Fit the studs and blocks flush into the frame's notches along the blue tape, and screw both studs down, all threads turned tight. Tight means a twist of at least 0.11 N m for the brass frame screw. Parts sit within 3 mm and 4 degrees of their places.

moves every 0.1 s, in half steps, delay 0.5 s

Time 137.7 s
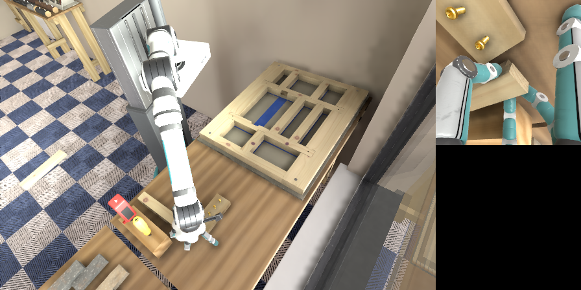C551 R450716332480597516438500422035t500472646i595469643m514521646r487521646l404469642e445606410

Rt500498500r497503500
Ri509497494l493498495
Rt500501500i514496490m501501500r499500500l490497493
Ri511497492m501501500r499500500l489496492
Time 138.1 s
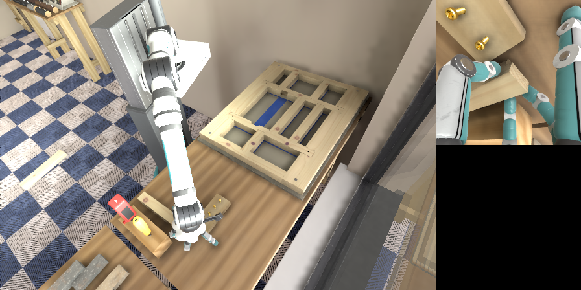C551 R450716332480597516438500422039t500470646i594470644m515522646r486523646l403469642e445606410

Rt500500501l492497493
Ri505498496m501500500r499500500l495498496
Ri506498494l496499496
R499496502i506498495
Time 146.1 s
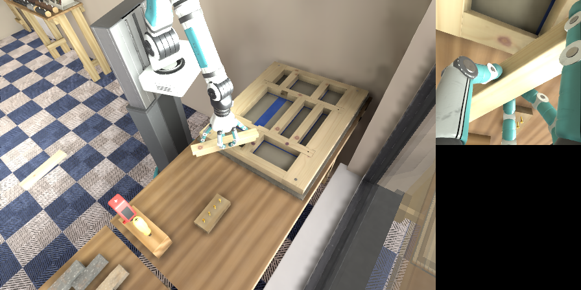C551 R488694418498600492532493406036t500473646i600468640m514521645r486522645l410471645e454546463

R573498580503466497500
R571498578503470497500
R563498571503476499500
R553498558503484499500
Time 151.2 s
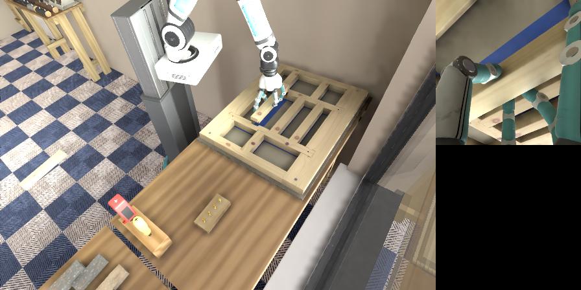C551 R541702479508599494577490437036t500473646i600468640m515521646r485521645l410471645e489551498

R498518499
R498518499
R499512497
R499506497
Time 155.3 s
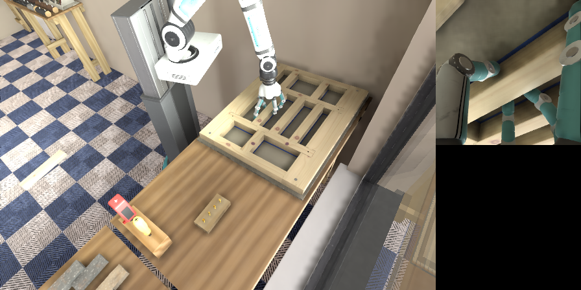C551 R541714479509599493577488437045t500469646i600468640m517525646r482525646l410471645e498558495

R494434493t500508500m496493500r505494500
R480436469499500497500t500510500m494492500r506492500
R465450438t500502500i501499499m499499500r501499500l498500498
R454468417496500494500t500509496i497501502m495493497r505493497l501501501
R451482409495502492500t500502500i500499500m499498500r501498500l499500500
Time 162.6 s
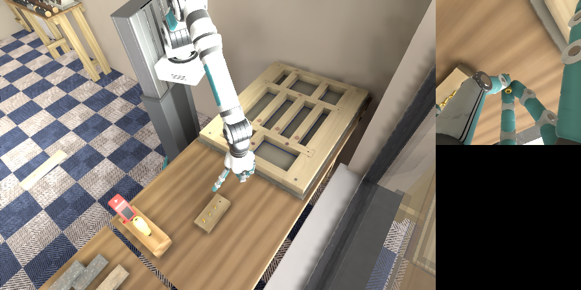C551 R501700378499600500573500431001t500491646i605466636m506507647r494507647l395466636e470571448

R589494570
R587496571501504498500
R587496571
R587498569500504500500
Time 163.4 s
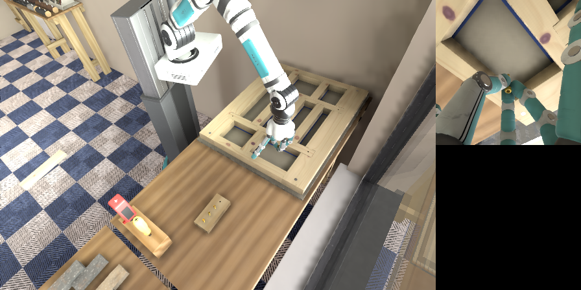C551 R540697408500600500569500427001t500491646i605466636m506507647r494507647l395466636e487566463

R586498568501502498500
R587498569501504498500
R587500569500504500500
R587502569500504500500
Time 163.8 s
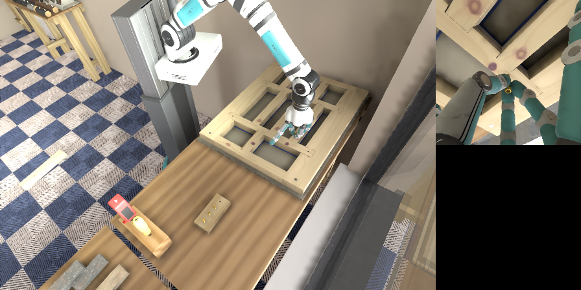C551 R560697423500600500567500425001t500491646i605466636m506507647r494507647l395466636e496569470

R586500566501504498500
R586500566501504498500
R586502566
R586504568501502498500
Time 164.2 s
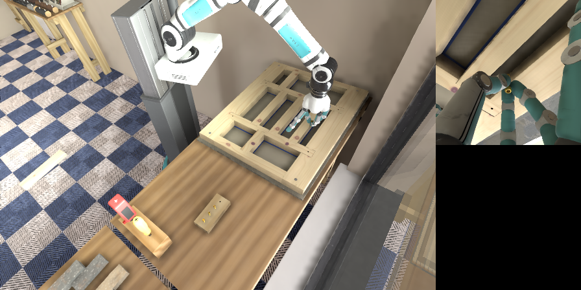C551 R579697438500600500565500424001t500491646i605466636m506507647r494507647l395466636e506573477

R578506561501502498500
R564508552
R541512532
R518514515
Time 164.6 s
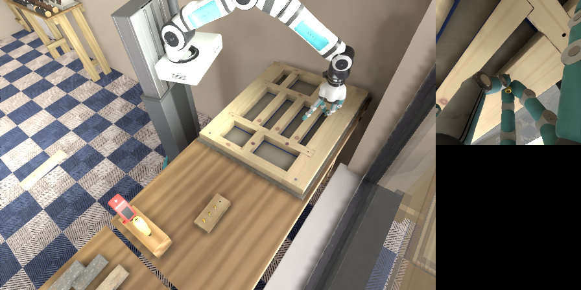C551 R598698452500600500563500422001t500491646i605466636m506507647r494507647l395466636e515582483

R504510501
hold
R498498499
hold
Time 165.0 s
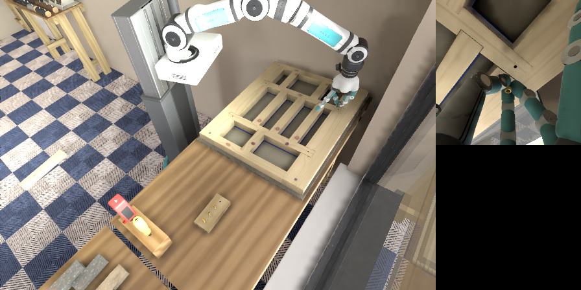C551 R614700465500600500562500421001t500491646i605466636m506507647r494507647l395466636e523595490

hold
hold
R495498496
hold
hold
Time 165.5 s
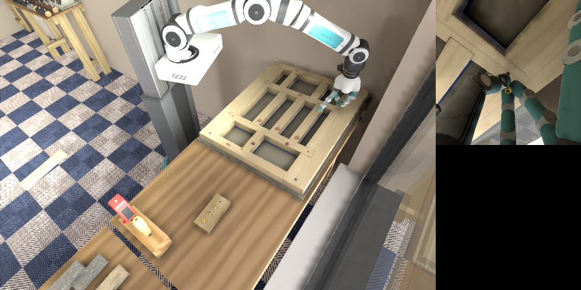C551 R616702466500600500562500421001t500491646i605466636m506507647r494507647l395466636e525599490

hold
R497502497
R498506495
R498508495
hold
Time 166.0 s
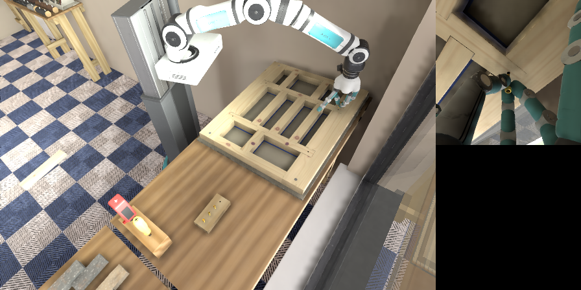C551 R616702465500600500562500421001t500491646i605466636m506507647r494507647l395466636e525599490

R498502499
R498502499
R496506499
R496506499
hold
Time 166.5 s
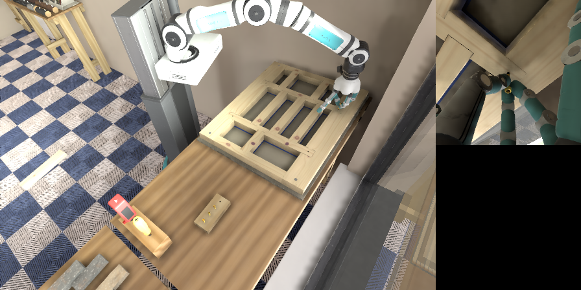C551 R616703465500600500562500421001t500491646i605466636m506507647r494507647l395466636e525600490

hold
hold
R497502501
R497508501
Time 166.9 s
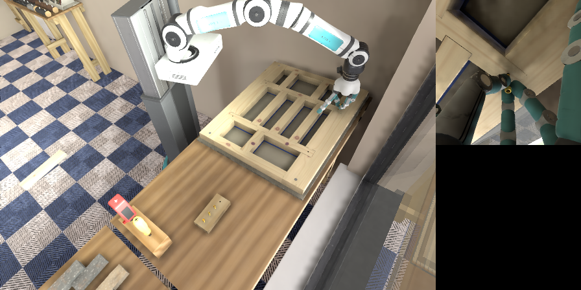C551 R616704465500600500562500421001t500491646i605466636m506507647r494507647l395466636e525601490

R497510501
R497508501
R497504501
hold
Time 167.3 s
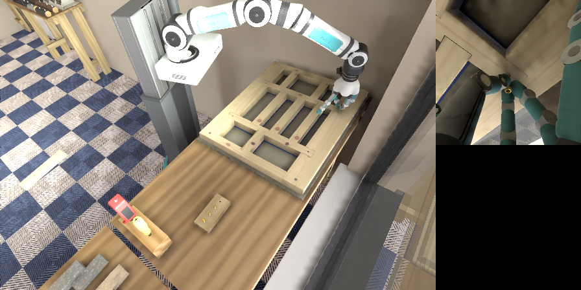C551 R616705465500600500562500421001t500491646i605466636m506507647r494507647l395466636e526601490

hold
Ri504499497l496499497
Rt500501500i501500499m500499500r500499500l499500499
Rt500499500i499500500m500501500r500501500l501500500
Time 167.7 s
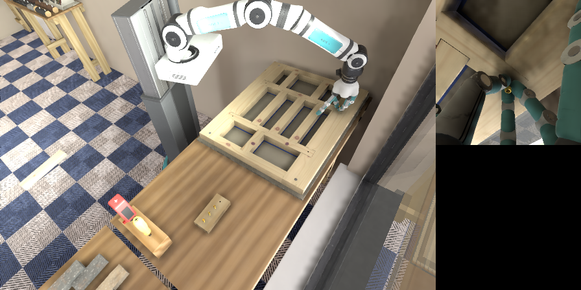C551 R616708465500600500562500421001t500491646i605466636m506507647r494507647l395466636e526602490

Ri499500501l501500501
Rt500499500i497501502m501501500r499501500l503501502
Rt500498500m501501500r499501500
Rt500497500i498501502m502503500r498503500l502501502
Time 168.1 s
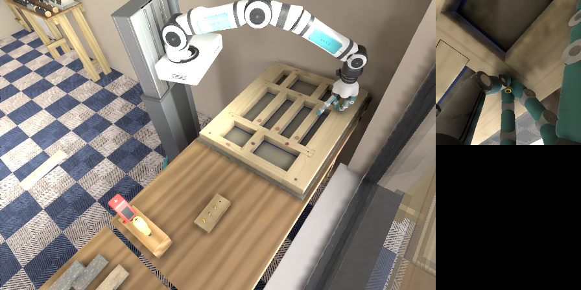C551 R616708465500600500562500421001t500491646i606466635m506507647r494507647l394465635e526602490

Rt500495500i503499498m503505500r497505500l497499498
Ri507498494r497504499l493498494
Ri507498494l493498494
Ri504499497l496499497
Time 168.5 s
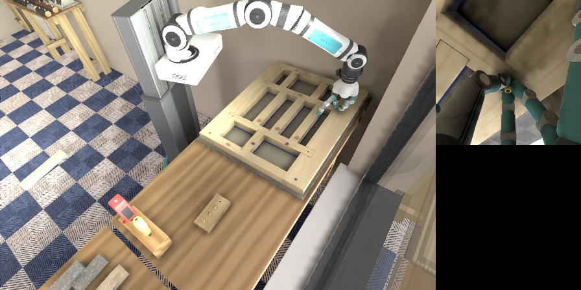C551 R616708465500600500562500421004t500490647i604466637m506508647r494508648l396466637e526602490

Ri504499497l496499497
Ri504499496l496499496
Ri503499497
Ri504499496l496499496
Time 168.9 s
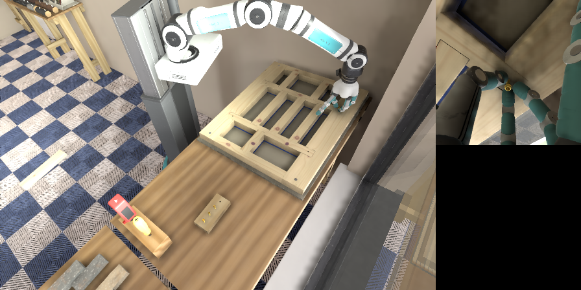C551 R616708465500600500562500421012t500486647i606466635m509511647r492511647l394465635e526602490

Ri504498496l498499498
hold
Rl497499498
R496486499l496499496
R495472496t500498500m501501500r499501500l497499497
R484460479t500497500m501502500r499502500
R468456460499500497500
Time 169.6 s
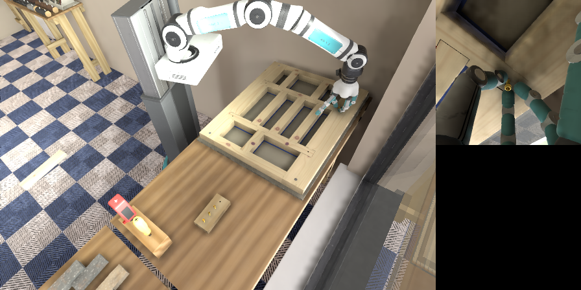C551 R616708465500600500562500421015t500485647i610464632m509513647r490513647l391465632e526602490

R447464436497502490500
R433476422496502488500
R426486413493502485500i501500499
R425490414491504479500
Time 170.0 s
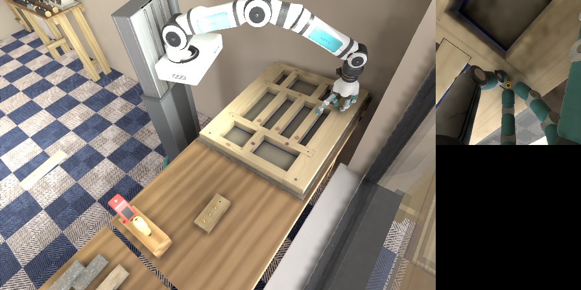C551 R616705465500600500562500421015t500484647i612463630m510513647r490513646l388464630e525600490

R423494416487504478500
R422494418486504480500
R421496419485504482500i502499498
R419498419485504484500
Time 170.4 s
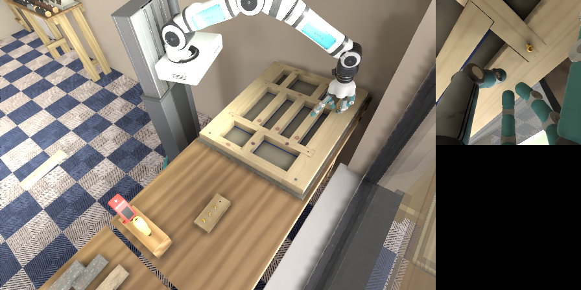C551 R606698453506600498561495421019t500482647i612463630m510514647r490514647l387463629e518586485

R419500421484504486500
R418500422483504487500i501500499
R417500424484504492500
R417500424487506495500
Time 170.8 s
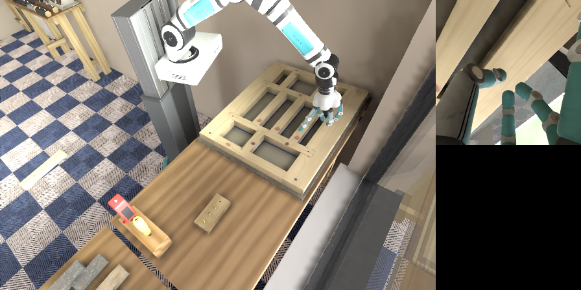C551 R590697434521597489557479421020t500482647i611464631m510515647r489514647l387463629e506573479

R417500426488506498500
R417500426487506500500
R414502427490504503500i502499498
R411502429492504504500
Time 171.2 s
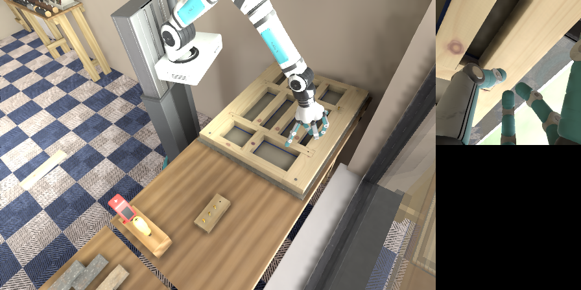C551 R573697417531592478552464422020t500482647i613463629m510515647r489514647l387463629e497566473

R411502430495506507500
R411502430497506507500i501500499
R410502432500506511500
R407502433504506512500
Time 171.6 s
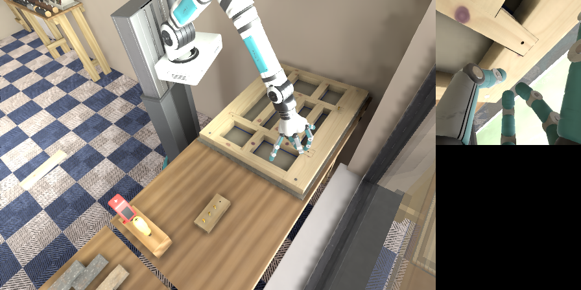C551 R556697401532589468548455424020t500482647i611464631m510515647r489514647l387463629e489564467

R407502435506506513500
R407504435510504514500
R408504438512504513500i502499498
R407504440514504514500
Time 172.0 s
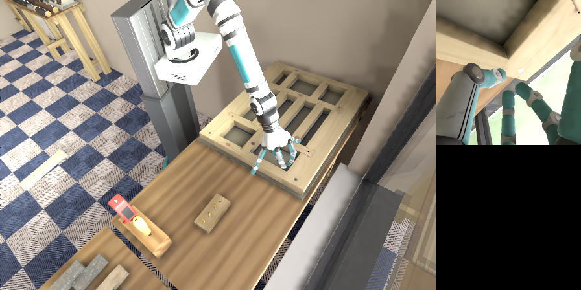C551 R537698385528589464547454424020t500482647i613463629m510515647r489514647l387463629e481564461

R406504442516504514500
R406506444520504514500i501500499
R403508445521504512500
R403508445522504510500
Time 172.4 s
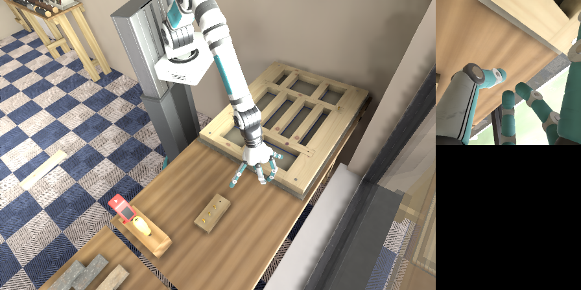C551 R517699371518593467548463421020t500482647i611464631m510515647r489514647l387463629e474567453

R403510447522504508500
R405512452519502507500
R415516460513502505500
R429516467507502503500
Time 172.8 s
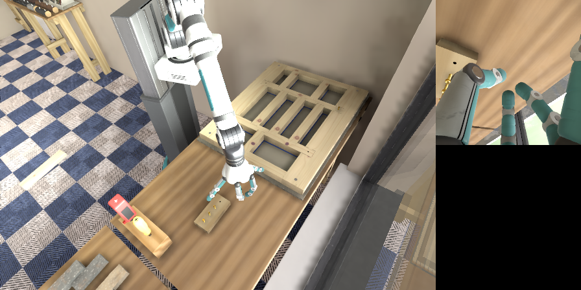C551 R497701358508598479549478416020t500482647i613463629m510515647r489514647l387463629e467573445

R449516477504500501500
R465516485502500501500
R483510494
R494502500
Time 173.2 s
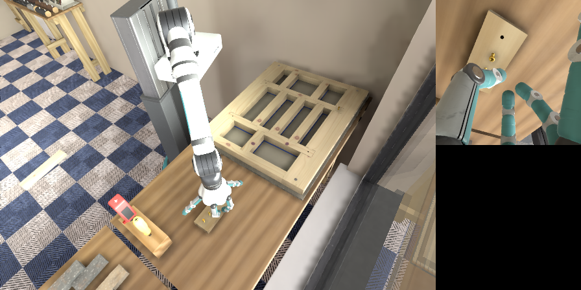C551 R475704347501600496548495412020t500482647i611464631m510515647r489514647l387463629e458586435

hold
hold
hold
hold
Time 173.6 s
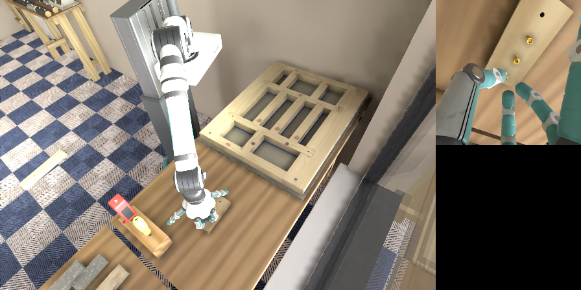C551 R463708341500600500547500412020t500482647i611464631m510515647r489514647l387463629e453595430

R500496504
R502496505
hold
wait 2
R499504504
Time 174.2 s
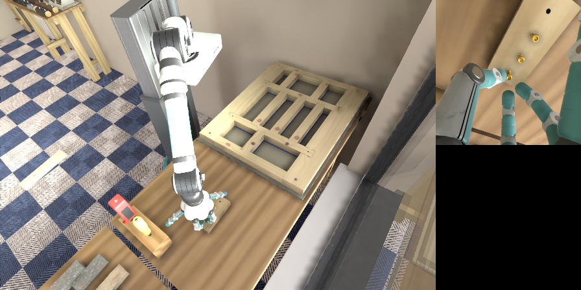C551 R463708341500600500547500412020t500482647i611464631m510515647r489514647l387463629e453596430

R499510504
R499520504
R499524502
R499520502
R499514502
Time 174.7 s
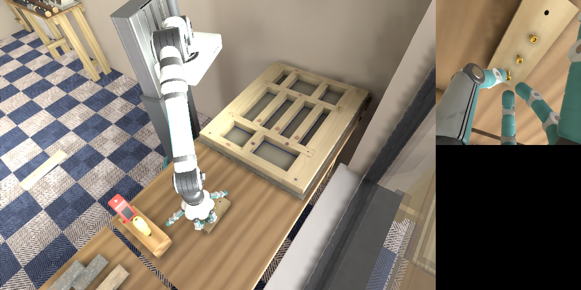C551 R463708341500600500547500412020t500482647i611464631m510515647r489514647l387463629e453595430

hold
hold
R499498504t500502500m499498500r501499500
Rt500505500m497495500r503496500
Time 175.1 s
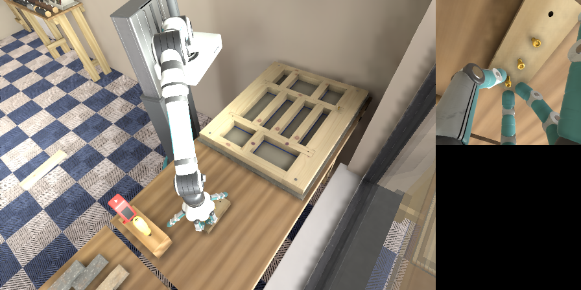C551 R463712342500600500547500412020t500482647i611464631m510515647r489514647l387463629e453598429

Rt500505500
Rt500505500m497495500r503496500
Rt500505500m496495500r503496500
Rt500505500m496495500r503496500
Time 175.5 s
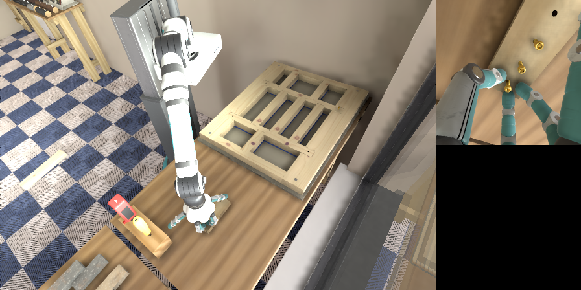C551 R463714341500600500547500412019t500482647i611464631m510514647r489514647l387463629e453599429

Rt500505500m495494502r504495500
Rt500505500r505494501
Rt500502499m497497499
Ri500500499m498498497r502498497l502501502
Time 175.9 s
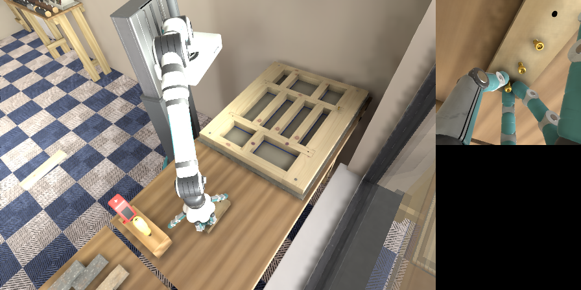C551 R463714342500600500547500412009t500488647i611464631m507510647r492511647l387463629e453599429

Ri499500500r501498496l503501503
Rm499499497l504501503
Rt500503498i501500499m500500498r501499498
hold
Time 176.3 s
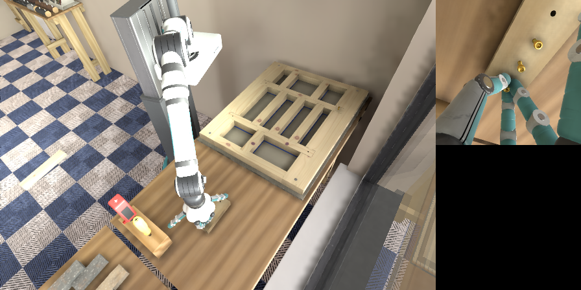C551 R463714341500600500547500412001t500491648i611464631m504505650r494508649l387463629e453599429

Rt500503498l501500501
hold
hold
R499490502
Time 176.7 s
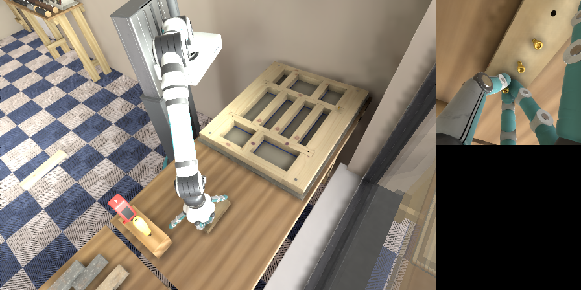C551 R463714341500600500547500412000t500491647i607465635m504504648r494507647l391465632e453599429

R499478502
R506456507
R516438514
R541436528
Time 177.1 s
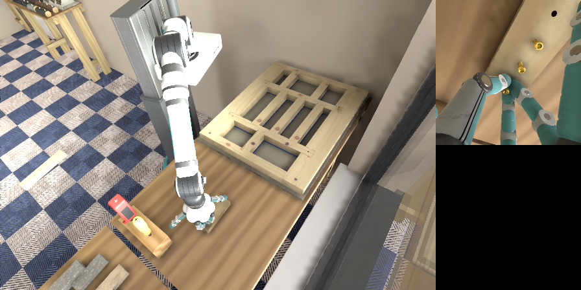C551 R463714342500600500547500412000t500492646i607466635m504505648r494508647l392465633e453599429

R565450543
R582466554
R585478557
R587488558
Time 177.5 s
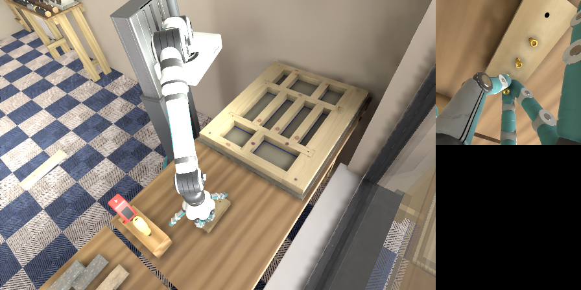C551 R464708342500600500547500412000t500492646i607466635m504505648r494508647l392465634e453596430

R587492558
R589494559
R589498559
R589498559
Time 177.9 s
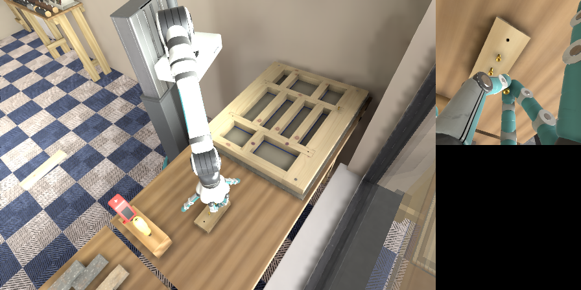C551 R476699350500600500547500412000t500492646i607466635m504505648r494508647l392465634e459584436

R587498558
R587498558
R589498559
R589498559
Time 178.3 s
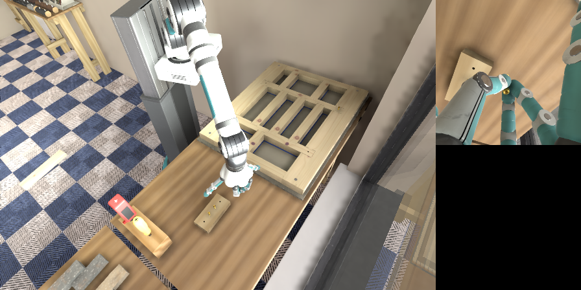C551 R498698363500600500547500412000t500492646i607466635m504505648r494508647l392465634e468578442

R589500559
R587500558
R587500558
R587500558
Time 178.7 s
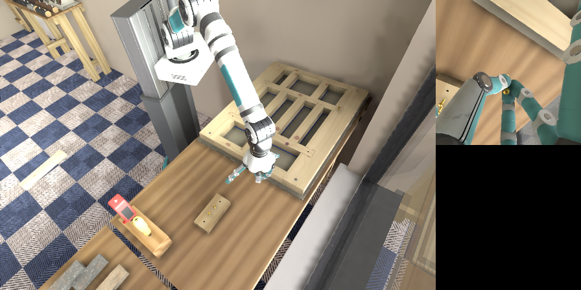C551 R518698376500600500547500412000t500492646i607466635m504505648r494508647l392465634e477575448

R589502559
R589502559
R587502558
R579504551
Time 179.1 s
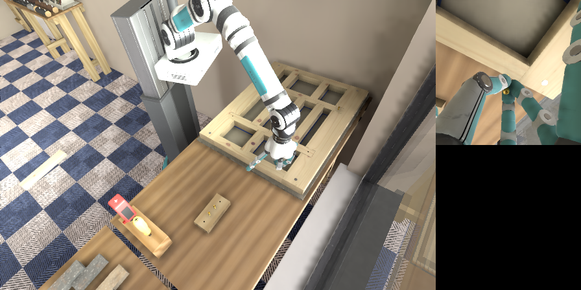C551 R537698388500600500547500412000t500492646i607466635m504505648r494508647l392465634e486576453

R567506544
R543512529
R520514514
R504512506
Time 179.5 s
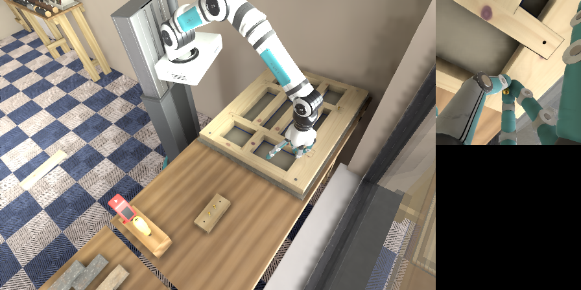C551 R557699400500600500547500412000t500492646i607466635m504505648r494508647l392465634e496578459

hold
hold
hold
hold
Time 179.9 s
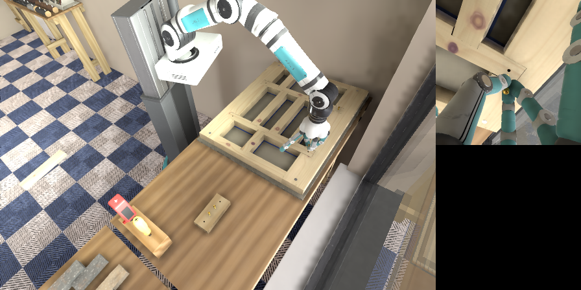C551 R569702408500600500547500412000t500492646i607466635m504505648r494508647l392465634e503583463

R498498499
R496498499
R496498499
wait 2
R498502499
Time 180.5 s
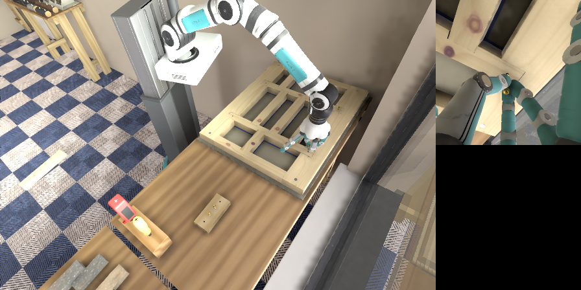C551 R570703408500600500547500412000t500492646i607466635m504505648r494508647l392465634e504584463

R499506497
R499508497
R498506499
R497506501
R499504502
